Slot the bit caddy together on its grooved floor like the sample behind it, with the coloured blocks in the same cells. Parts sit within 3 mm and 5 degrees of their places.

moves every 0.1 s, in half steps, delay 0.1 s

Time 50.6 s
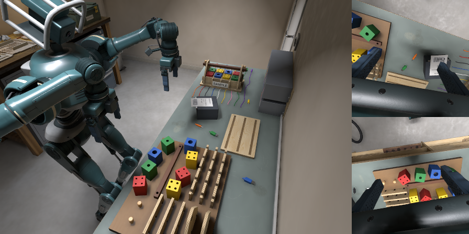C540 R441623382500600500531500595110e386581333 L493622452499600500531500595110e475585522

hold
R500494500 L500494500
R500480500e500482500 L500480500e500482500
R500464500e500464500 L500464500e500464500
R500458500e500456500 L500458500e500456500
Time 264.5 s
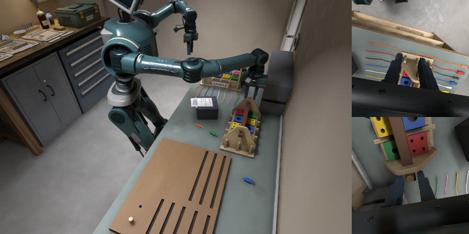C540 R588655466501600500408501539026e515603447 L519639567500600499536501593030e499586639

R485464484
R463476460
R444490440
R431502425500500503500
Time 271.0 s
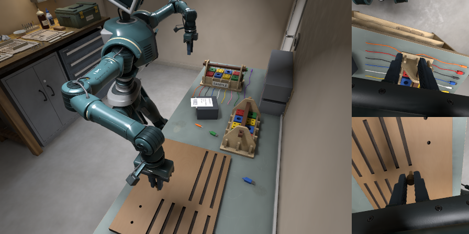C540 R483656349499600500407500538014e420593391 L519639567500600500536501593030e499586639

R584484561
R582484563
R584484564500502500500
R585482563
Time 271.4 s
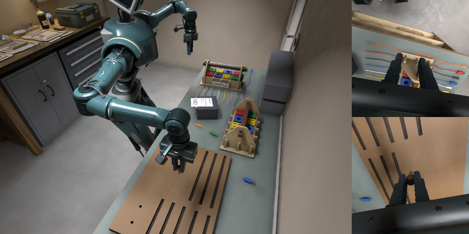C540 R502653363499600500407499538014e430596389 L519639567500600500536501593030e499586639

R584482561
R584482561
R582484563
R582484563
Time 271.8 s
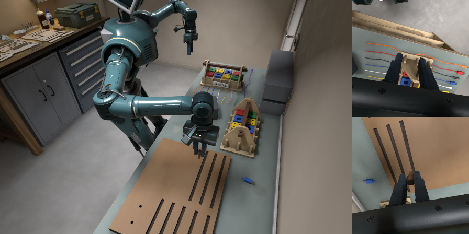C540 R520649376499600500408499538014e444601389 L519639567500600500536501593030e499586639

R584482561e580508516
R585482563e583500522
R584482564
R582484563
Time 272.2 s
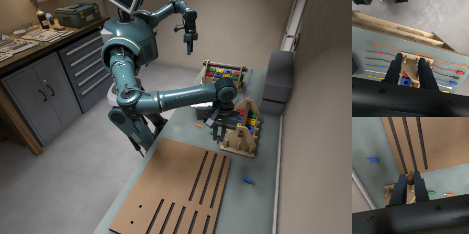C540 R539645390499600500408499538014e462602392 L519639567500600500536501593030e499585639

R584484561501502499500
R581486561
R576494555
R563506548
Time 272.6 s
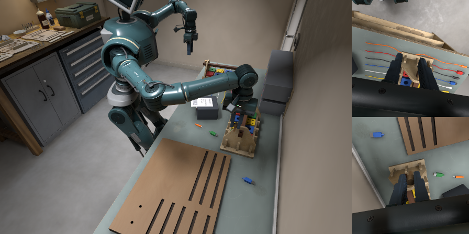C540 R557642403499600500408499539014e481602401 L519639567500600500536501593030e499585639

R541516530
R518522513
R506516503
hold
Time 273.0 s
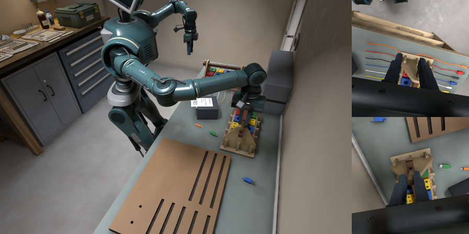C540 R564645409499600500408499539014e490603407 L519639567500600500536501593030e499585639

R500500500
hold
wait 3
R499500499
hold
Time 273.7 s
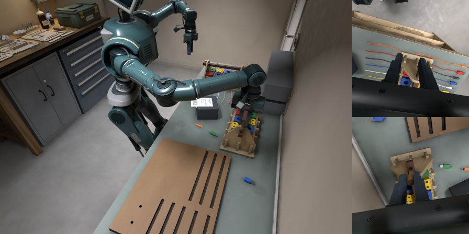C540 R564645409500600500408500539014e490603407 L519639567500600499536501593030e499585639

hold
hold
R501508501
R501518501
R500520500
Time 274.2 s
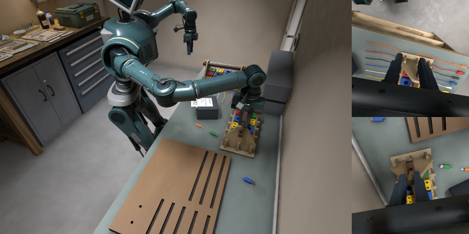C540 R564646409500600500408500539014e490603407 L519639567500600499536501593030e499585639

R500518500499500499500
R500514500
R500512500
R500510500
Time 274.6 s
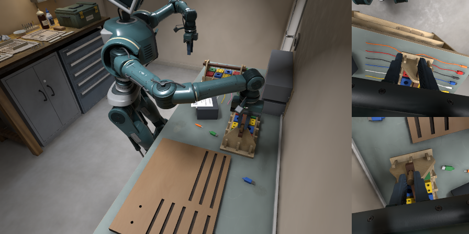C540 R564650409500600499408501539014e489605407 L519639567500600499536501593030e499585639

R500512500
hold
hold
hold
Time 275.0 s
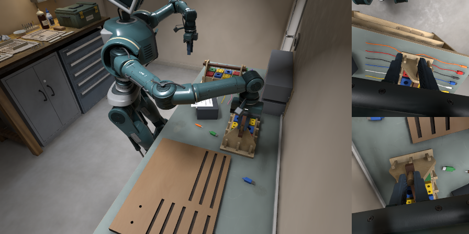C540 R564651409500600499408501539014e489606407 L519639567500600499536501593030e499585639

R500514500
R500524500
R500530500
R501532499
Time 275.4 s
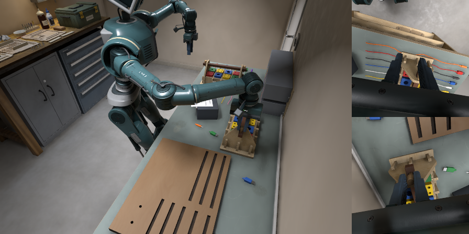C540 R564654409501600499408501539014e489606407 L519639567500600499536501593030e499585639

R501532499
R499528499
R499520499
hold
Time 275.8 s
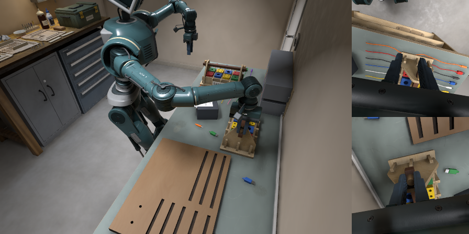C540 R564657409501600499408501539014e489608407 L519639567500600499536501593030e499585639

hold
R500510500
R500504500499500501512
hold
hold
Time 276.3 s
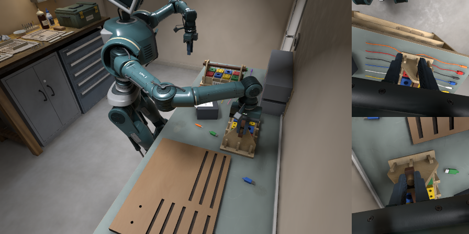C540 R564657409501600499408501539019e489608407 L519639567499600499536501593030e499586639

R500498500
R500494500
R500482500
R499466501
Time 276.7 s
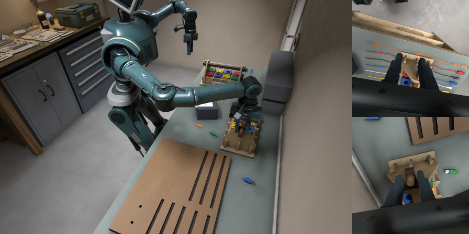C540 R564657409500600499408501539026e489608407 L519639567500600499536501593030e499585639

R488446511
R475432523
R456428538
R443434547
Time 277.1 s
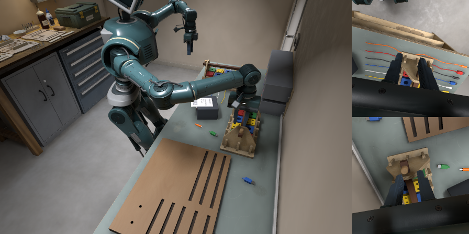C540 R561644412501600499408501539026e487604405 L519639567500600499536501593030e499585639

R450450541
R466470528
R484486515
hold
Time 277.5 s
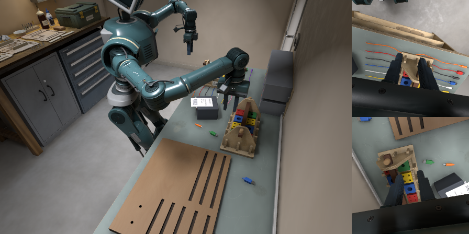C540 R551635420501600499408501539026e482602401 L519639567499600499536501593030e499585639

hold
hold
hold
hold
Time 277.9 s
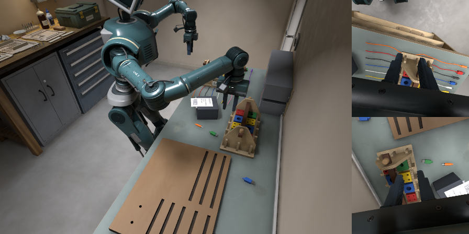C540 R551635420501600499408501539026e481602401 L519639567500600499536501593030e499585639

hold
hold
hold
hold
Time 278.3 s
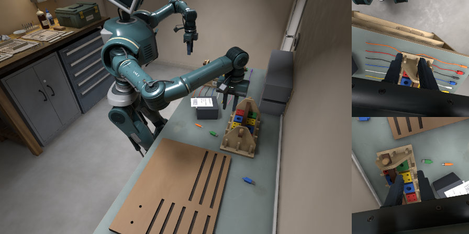C540 R551635420500600499408501539026e482602401 L519639567500600499536501593030e499585639

done
